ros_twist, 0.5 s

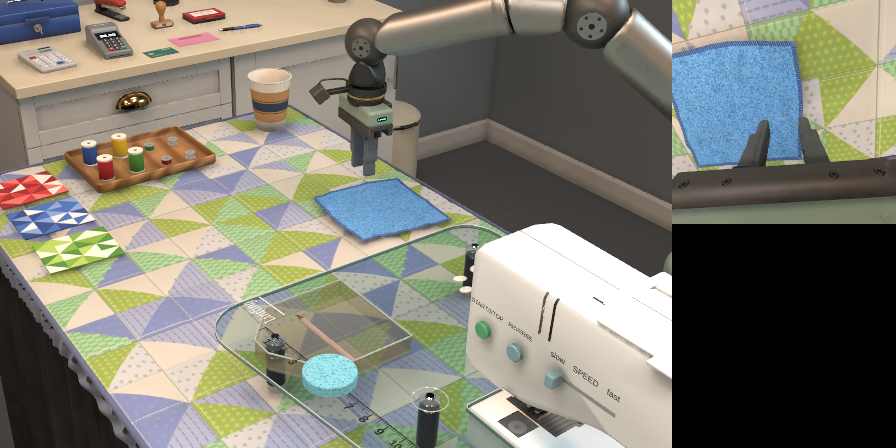R 450 -507 60, 0 0 -100, -11 -99 0, 32. Camera 1317 648 748, -50 -71 -49, -82 57 2

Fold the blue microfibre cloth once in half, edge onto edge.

twist: {linear: {x: 0.004, y: -0.013, z: -0.076}, angular: {x: 0.00, y: 0.00, z: 0.02}}
gripper: {position: 0.032}
